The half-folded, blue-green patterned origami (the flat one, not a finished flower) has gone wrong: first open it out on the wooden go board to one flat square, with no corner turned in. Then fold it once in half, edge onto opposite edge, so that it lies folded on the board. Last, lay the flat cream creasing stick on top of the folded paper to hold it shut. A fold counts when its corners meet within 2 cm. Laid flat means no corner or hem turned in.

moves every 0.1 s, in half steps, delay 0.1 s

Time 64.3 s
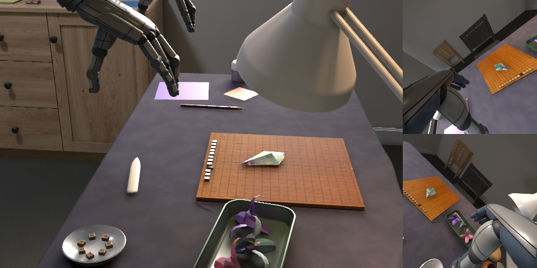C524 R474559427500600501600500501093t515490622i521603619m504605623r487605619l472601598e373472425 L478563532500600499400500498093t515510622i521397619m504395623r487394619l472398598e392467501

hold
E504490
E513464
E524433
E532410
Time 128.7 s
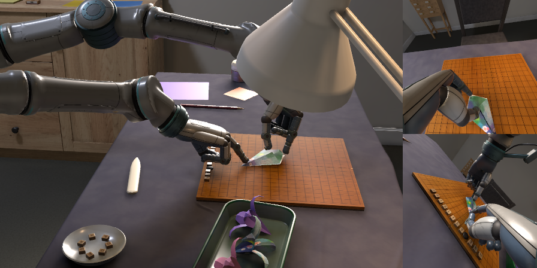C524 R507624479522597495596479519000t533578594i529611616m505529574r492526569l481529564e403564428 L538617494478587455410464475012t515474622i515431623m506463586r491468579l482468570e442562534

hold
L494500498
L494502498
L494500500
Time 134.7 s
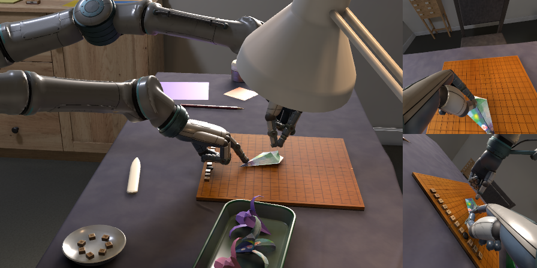C524 R507624479522597495596479519000t533578594i529611616m505529574r492526569l481529564e403564428 L537613493478587455410464475000t516458623i517447620m506464583r492470571l483469563e442560534

L504500502503500492500t499508499i498492502m500500503r500499503l500499506
L504500502503500492500t499510500i498491502m500500504r499499503l500499506
L504500500503500492500r499499503l500499505
L504500502503500490500t500504500r500499503l500499502
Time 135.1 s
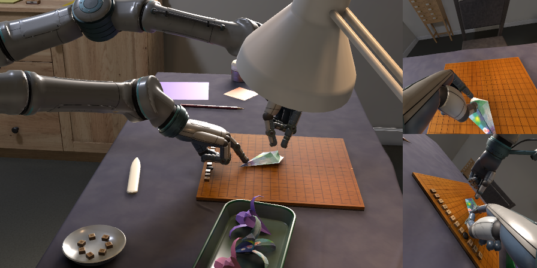C524 R507624479522597495596479519000t533578594i529611616m505529574r492526569l481529564e403564428 L538614494482588456408469475000t515464622i516440622m506464585r492469575l482469568e441558536

L504500504503500490500l500499502
L502500502503500490500
L502504500
L502508500
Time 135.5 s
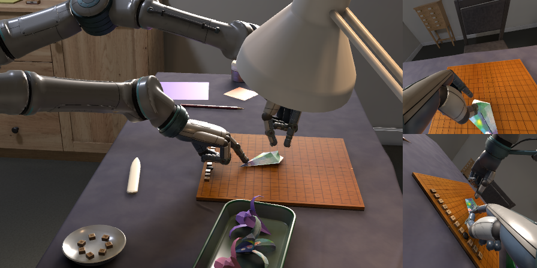C524 R507624479522597495596479519000t533578594i529611616m505529574r492526569l481529564e403564428 L539614494489590458406476474003t515468622i516437622m506464587r492468578l482468570e440555539

L502510500
L500510500
L498510500
L500512500
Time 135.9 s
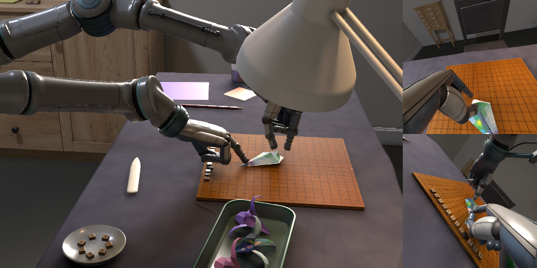C524 R507624479522597495596479519000t533578594i529611616m505529574r492526569l481529564e403564428 L539616494489590458406477474003t515468622i516437622m506464587r492468578l482468570e440556539

L500512500
L500512500
hold
L500502500
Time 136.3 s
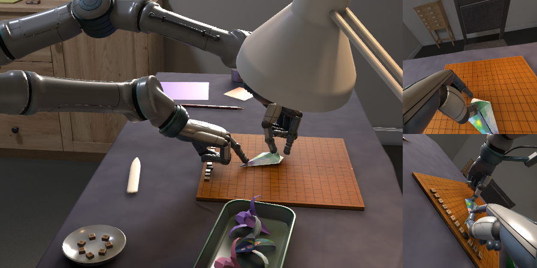C524 R507624479522597495596479519000t533578594i529611616m505529574r492526569l481529564e403564428 L539618494489590458406477474003t515468622i516437622m506464587r492468578l482468570e440556539

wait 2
L498500502
Lt500495500i501505499
hold
Lt500495500
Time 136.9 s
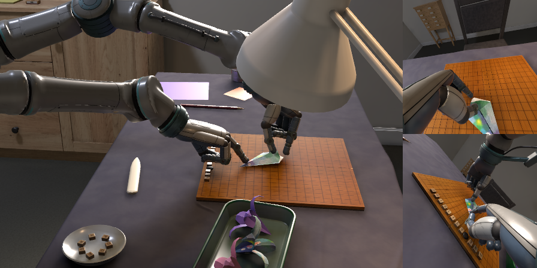C524 R507624479522597495596479519000t533578594i529611616m505529574r492526569l481529564e403564428 L539618495489590458406477474002t515467622i516438622m506464587r492468578l482468570e440556539

Lt500496500i500501500
Lt500496500i499496501
Lt500496500i500499500
Lt500496500i501504499
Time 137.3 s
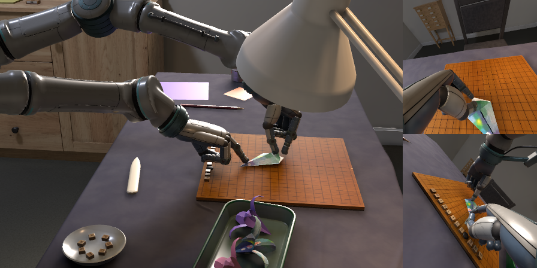C524 R507624479522597495596479519000t533578594i529611616m505529574r492526569l481529564e403564428 L539618495489590458406477474000t515462622i516440622m506464587r492468578l482468570e440556539

Lt500495500i501503500
Lt500495500i499496501
Lt500494499i500499500
Lt500493499i500503499
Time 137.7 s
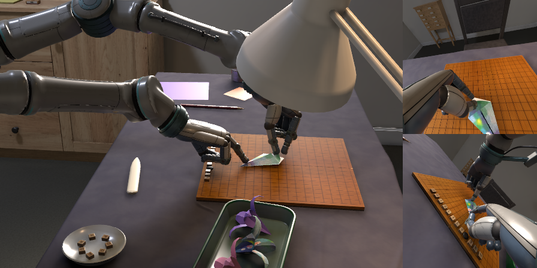C524 R507624479522597495596479519000t533578594i529611616m505529574r492526569l481529564e403564428 L539618495489590458406477474000t515460623i517441622m506463588r492468578l482468570e440556539

Lt499493499i500503500
Li499495501
Li499495501
Li500503499
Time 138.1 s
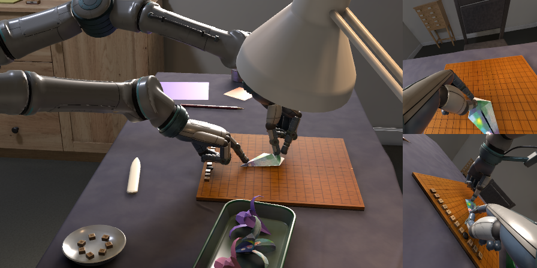C524 R507624479522597495596479519000t533578594i529611616m505529574r492526569l481529564e403564428 L539618495489590458406477474000t516458624i516441622m506462588r492468578l482468570e440556539

Lt499494498i501504499
Li500499500
Li499494501
hold
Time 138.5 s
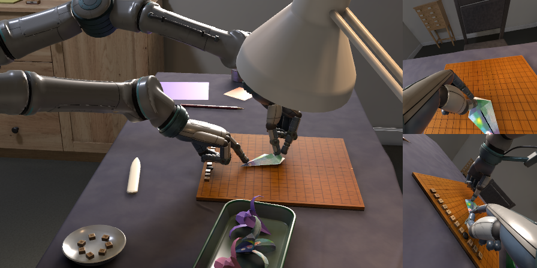C524 R507624479522597495596479519000t533578594i529611616m505529574r492526569l481529564e403564428 L539618495489590458406477474000t516458624i517442621m506462588r492468578l482468570e440556539

Lt498497498i499496501
Lt499494497i500497501r500501499
Lt500488494i501504499m501502496r500501497l501501498
Lt498495499i500503500m500501499r499500500l500500501
